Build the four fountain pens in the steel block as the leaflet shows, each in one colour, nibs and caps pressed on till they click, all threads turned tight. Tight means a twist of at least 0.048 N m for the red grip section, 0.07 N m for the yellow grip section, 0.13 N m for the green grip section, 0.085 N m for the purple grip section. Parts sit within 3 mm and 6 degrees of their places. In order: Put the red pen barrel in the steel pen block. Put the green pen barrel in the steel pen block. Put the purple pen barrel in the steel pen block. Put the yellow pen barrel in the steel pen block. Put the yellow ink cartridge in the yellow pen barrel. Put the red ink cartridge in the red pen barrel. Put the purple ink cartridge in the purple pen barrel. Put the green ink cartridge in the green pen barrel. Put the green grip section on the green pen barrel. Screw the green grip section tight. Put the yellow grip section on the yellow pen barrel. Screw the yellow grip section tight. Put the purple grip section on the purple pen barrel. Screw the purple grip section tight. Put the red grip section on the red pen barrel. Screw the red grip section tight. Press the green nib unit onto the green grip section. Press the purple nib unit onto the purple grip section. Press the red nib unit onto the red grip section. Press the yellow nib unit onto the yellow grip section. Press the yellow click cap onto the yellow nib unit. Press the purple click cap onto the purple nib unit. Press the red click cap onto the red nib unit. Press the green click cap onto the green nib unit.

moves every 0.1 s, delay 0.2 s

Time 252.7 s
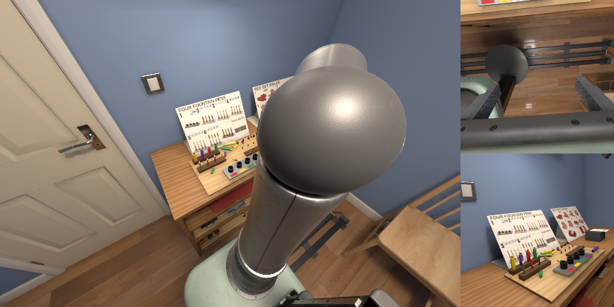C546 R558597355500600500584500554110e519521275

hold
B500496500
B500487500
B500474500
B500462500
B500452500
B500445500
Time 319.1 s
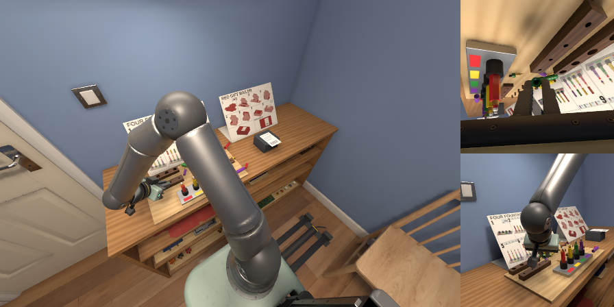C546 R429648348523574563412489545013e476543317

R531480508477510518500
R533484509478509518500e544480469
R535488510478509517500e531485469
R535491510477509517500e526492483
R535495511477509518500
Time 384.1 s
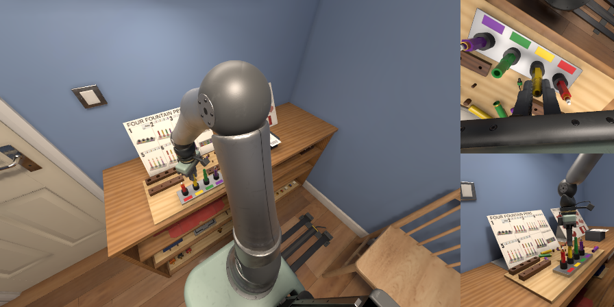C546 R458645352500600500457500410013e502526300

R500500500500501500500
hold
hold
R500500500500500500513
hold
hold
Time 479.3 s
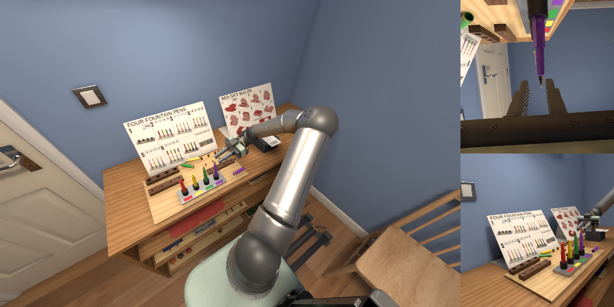C546 R484635373425533443563508423024e556563342

R498517532524480492500
R498518533523481492500e474507514
R498518533524481492500e475506512
R498517534524481491496e474503509
R497517534524481491500
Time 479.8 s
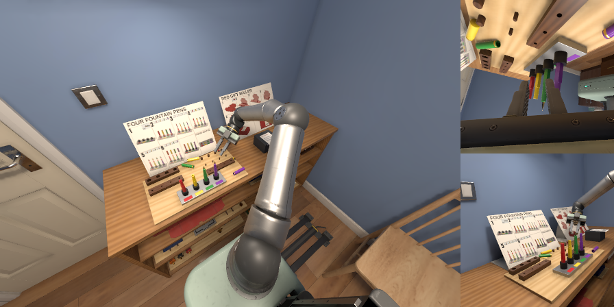C546 R484644391454568443588524458024e541566350

R497518534524480492500
R497518535524480492500
R496519535524481492500
R496519535525481492500
R497519533524482492500
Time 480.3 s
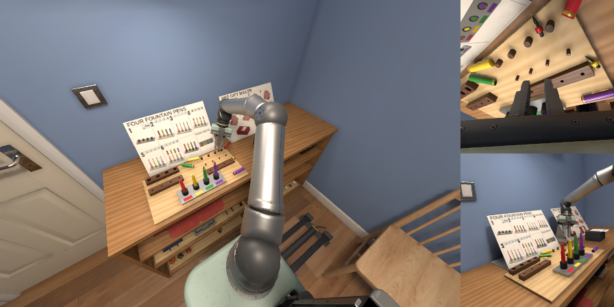C546 R482652409482592465598519500020e530567353

R497518525518486494500
R498516516512490496500
R500510508507495498500
R500504503
hold
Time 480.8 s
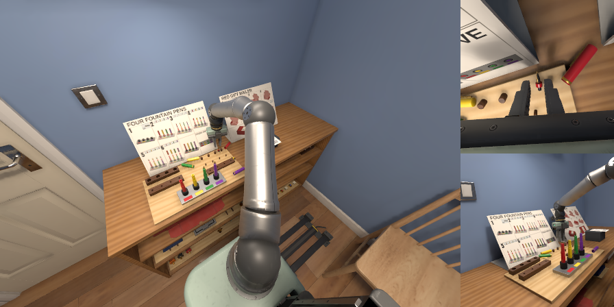C546 R480662424499600498594501533020e522566353

hold
R500506499499500499500
R500513500
R500515500e502509506
R500512500
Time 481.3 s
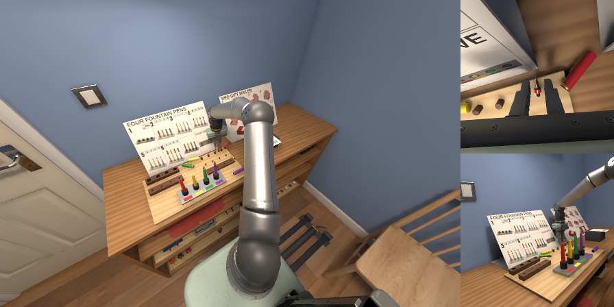C546 R480665425501600500594500534020e521568354

R500507500
hold
hold
R500500500500500500491
hold
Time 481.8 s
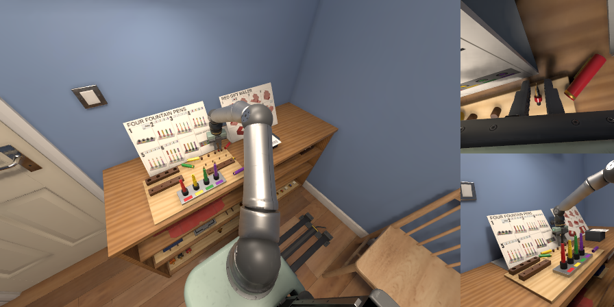C546 R480669425501600500594500534020e522570356

hold
hold
R500500500500500500496
hold
hold
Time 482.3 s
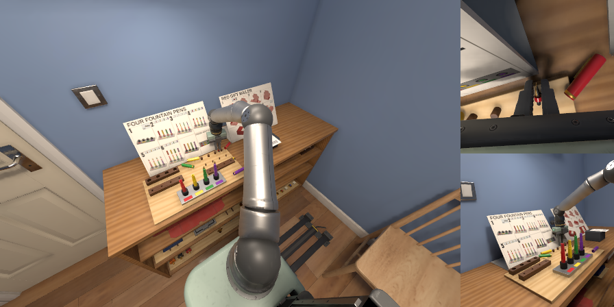C546 R480669425501600500594500534005e522570356

hold
R497491495500503500500
R492483487500506500500
R483483473500511500500
R475490461500516500500
R470495455500519500500
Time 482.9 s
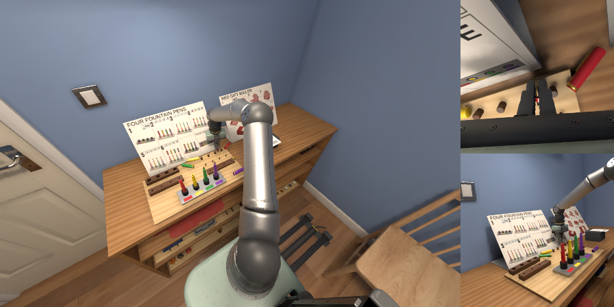C546 R478665422500600500595500530006e521566354

R469498454500519500500
R471502455500519500500e482481483
R473505459500517500500
R481509470500513500500
R488511482500508500500
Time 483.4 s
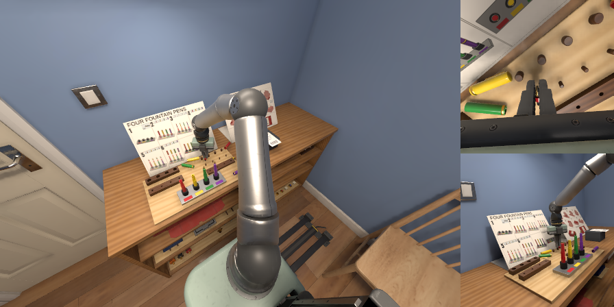C546 R462663396500600500600500493006e510551341

R495511492
R499510498
R500506500
hold
hold
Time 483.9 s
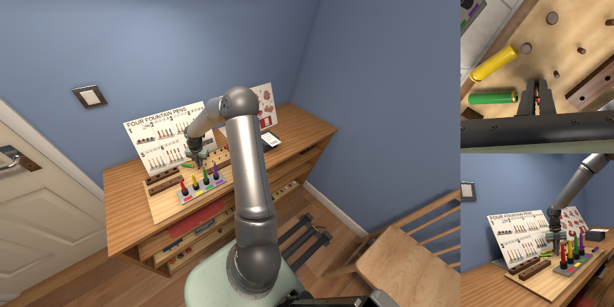C546 R457669389501600500599499483006e506551341

R500501500500500500513
hold
R500500500
hold
hold
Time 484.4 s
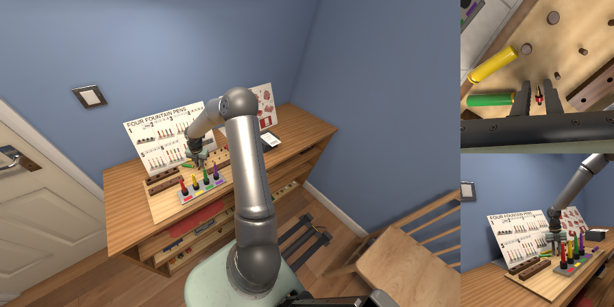C546 R457669389501600500599500483019e506551341

hold
hold
hold
R500493499496500501500
R500487499491500502500
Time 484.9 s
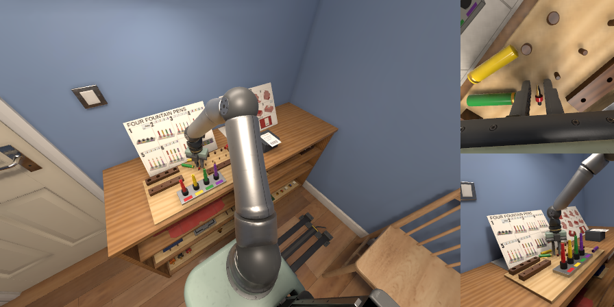C546 R457669389501600500599500483019e506551341

R500489498483500503500
R499493496476500504505
R499494497472500505500
R500493497472499505500
R500493497472499505500e505545527
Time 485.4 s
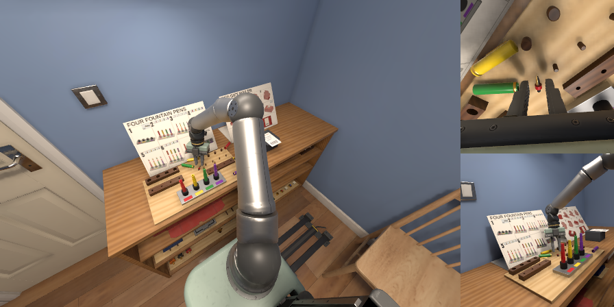C546 R457664388494594466599500483024e512562351

R500493497473499505500e502546524
R501498498480500503500e498536517
R499502497487500502500
R499502497493500501500
hold
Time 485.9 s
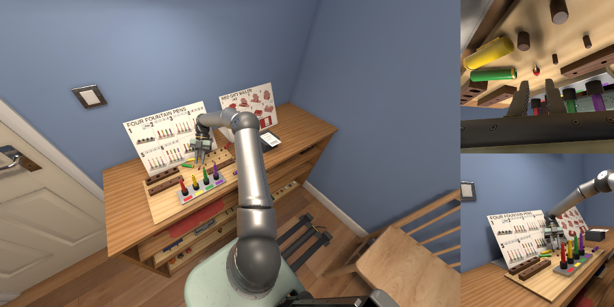C546 R457661386489571431599500484024e513582361

hold
hold
R500507497
R499513494501500500500
R499514495
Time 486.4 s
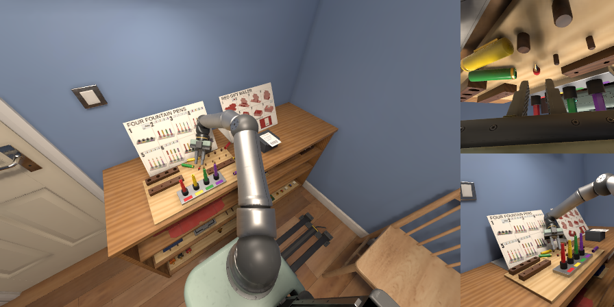C546 R457663385489570429599500484024e513583362

R500511496
R500507497
hold
hold
R500500500500500500491
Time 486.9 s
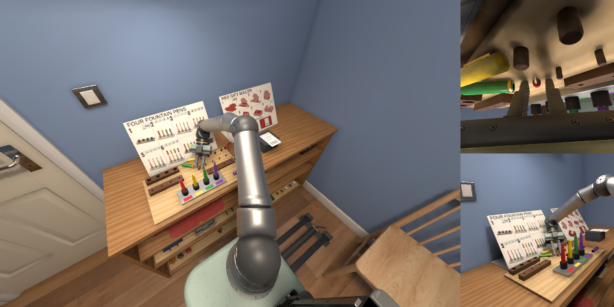C546 R457668383489570430599500484024e513584362

hold
R500500500500500500486
hold
hold
hold
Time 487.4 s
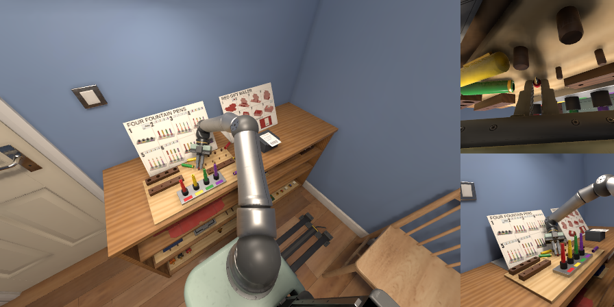C546 R457668383489570430599500484011e513584362

R498490497505501498500
R497480492510502496500
R496476484519503494500
R494479479526504492500e500433460
R493479475529505490500
R493479475529505490500
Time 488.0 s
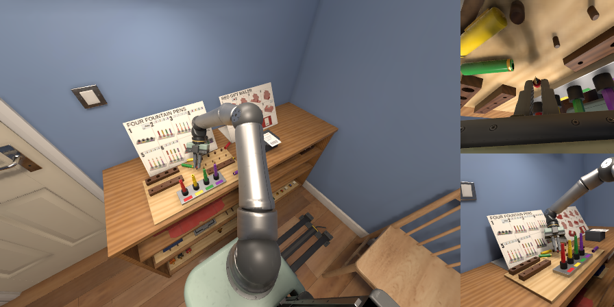C546 R455659377493588452598496479011e513561350

R493479474529505490500
R493479474529505490500
R493478474529504490500
R494478473529505490500
R493478473529505490500
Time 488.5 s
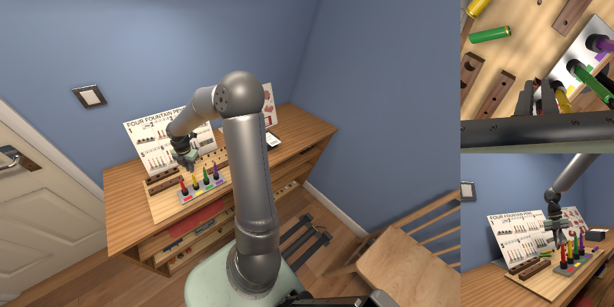C546 R451647363509599506594494467011e502533316

R493479472529505490500
R493480472529505490500
R493481474527505491500
R494490480520504493500e483504496
R496500487512502496500
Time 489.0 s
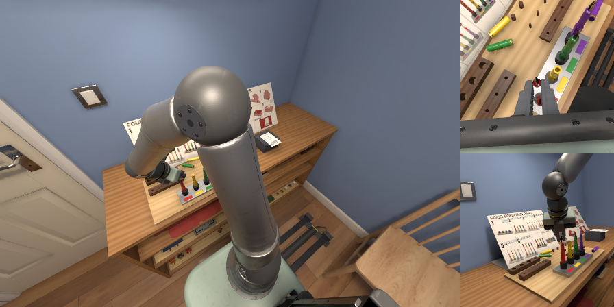C546 R448636349527582551590497457011e495527296

R499503494506501498500
hold
R500501500
hold
hold
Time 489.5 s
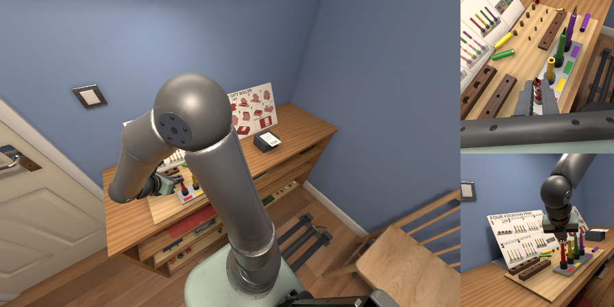C546 R446635344532570563589500454011e488528295

hold
R500503500
R499505500
R499506500
R500505500
R501505500
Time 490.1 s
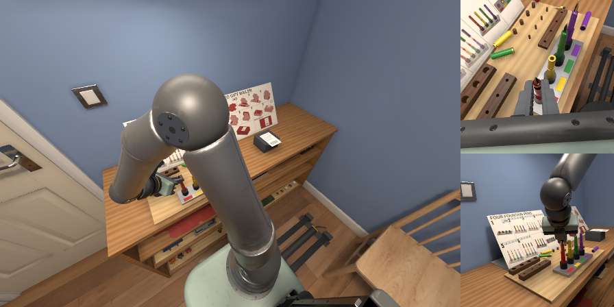C546 R446637344532570563589500454011e487529296

R500505500
hold
R500501500
hold
hold
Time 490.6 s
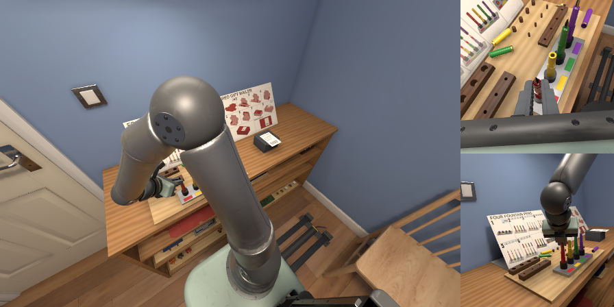C546 R446639344532570563589500454011e486530297

R500503500
R500506501
R501508501499500500500
R501510501
hold
hold
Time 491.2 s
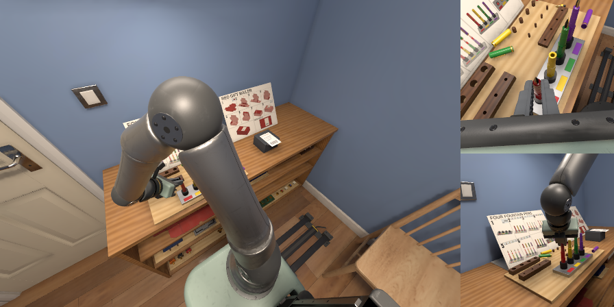C546 R446640344533569564589500454011e485530298

R500508500
R500506500
R500504500
R500502500498500501513
R500501500
hold
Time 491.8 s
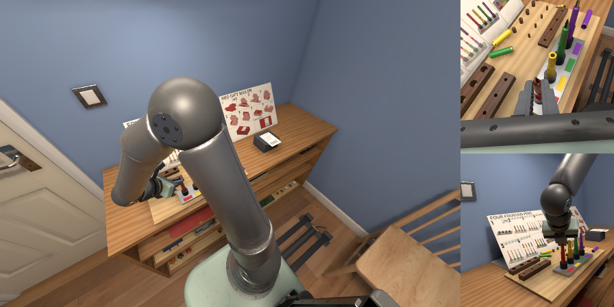C546 R446639344533570564589500454011e485530297

hold
hold
hold
R500487500
R501473501499499500500
R508465509496495500500
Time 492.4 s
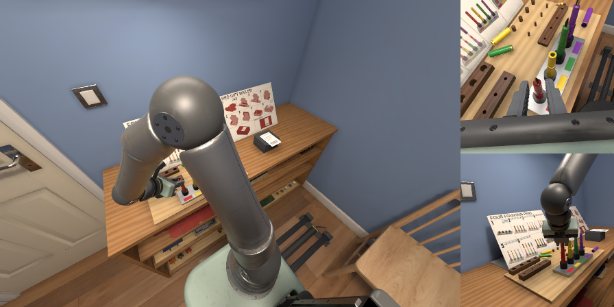C546 R446639344533571563589500454024e487529296

R515464519493490499500
R524468530490486498500
R531475539487483498500
R536484544486482498500
R538492545487481499500
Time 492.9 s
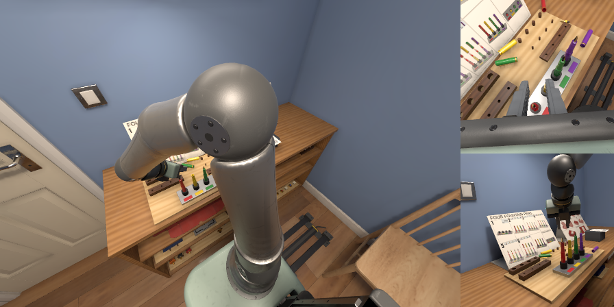C546 R454621354523578558595493471024e506522283

R538500546487481499500
R538506546487481498503
R537514545486480497500
R537520543486480498496
R535528540487481498500
